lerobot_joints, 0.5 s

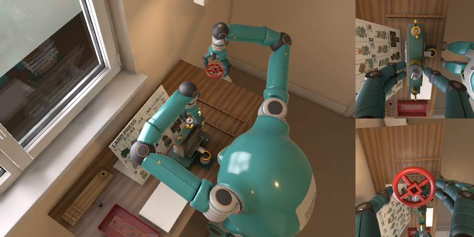R joints 119 98 -67 111 -65 107 44, 409 -343 378, -1 0 -100, -100 -1 1, 85, tips 0 -52 145, 12 50 147, -12 49 147. L joints 122 33 -64 102 -76 97 -84, 383 -66 309, 0 -6 -100, -100 3 0, 35, tips 0 27 145, 12 -25 147, -12 -25 147. Torso joints 408. Base. Camera -7 602 1511, 31 -45 -84, -84 -55 -1
{"right_j1.pos": 119.2, "right_j2.pos": 98.1, "right_j3.pos": -66.6, "right_j4.pos": 110.5, "right_j5.pos": -64.7, "right_j6.pos": 107.3, "right_j7.pos": 43.9, "right_grip.pos": 67, "right_thumb_x.pos": 0.0, "right_thumb_y.pos": -52.4, "right_thumb_z.pos": 145.5, "right_index_x.pos": 11.5, "right_index_y.pos": 49.5, "right_index_z.pos": 146.6, "right_middle_x.pos": -11.5, "right_middle_y.pos": 49.5, "right_middle_z.pos": 146.6, "left_j1.pos": 122.3, "left_j2.pos": 33.3, "left_j3.pos": -63.9, "left_j4.pos": 101.7, "left_j5.pos": -76.1, "left_j6.pos": 96.6, "left_j7.pos": -83.8, "left_grip.pos": 28, "left_thumb_x.pos": 0.0, "left_thumb_y.pos": 27.4, "left_thumb_z.pos": 145.3, "left_index_x.pos": 11.5, "left_index_y.pos": -25.4, "left_index_z.pos": 146.7, "left_middle_x.pos": -11.5, "left_middle_y.pos": -24.8, "left_middle_z.pos": 146.5, "t1.pos": 408.3, "forward.pos": 0.0, "left.pos": 0.0, "turn_left.pos": 0.0}

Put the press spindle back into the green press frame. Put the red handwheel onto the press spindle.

{"right_j1.pos": 119.1, "right_j2.pos": 98.1, "right_j3.pos": -66.7, "right_j4.pos": 110.6, "right_j5.pos": -64.8, "right_j6.pos": 107.2, "right_j7.pos": 43.9, "right_grip.pos": 56, "right_thumb_x.pos": 0.0, "right_thumb_y.pos": -22.1, "right_thumb_z.pos": 141.6, "right_index_x.pos": 11.5, "right_index_y.pos": 24.8, "right_index_z.pos": 144.5, "right_middle_x.pos": -11.5, "right_middle_y.pos": 25.8, "right_middle_z.pos": 144.5, "left_j1.pos": 126.2, "left_j2.pos": 34.9, "left_j3.pos": -69.1, "left_j4.pos": 101.9, "left_j5.pos": -73.1, "left_j6.pos": 92.1, "left_j7.pos": -22.2, "left_grip.pos": 29, "left_thumb_x.pos": 0.0, "left_thumb_y.pos": 28.1, "left_thumb_z.pos": 145.0, "left_index_x.pos": 11.5, "left_index_y.pos": -26.5, "left_index_z.pos": 146.7, "left_middle_x.pos": -11.5, "left_middle_y.pos": -25.4, "left_middle_z.pos": 146.5, "t1.pos": 409.0, "forward.pos": 0.2, "left.pos": 0.0, "turn_left.pos": 0.0}
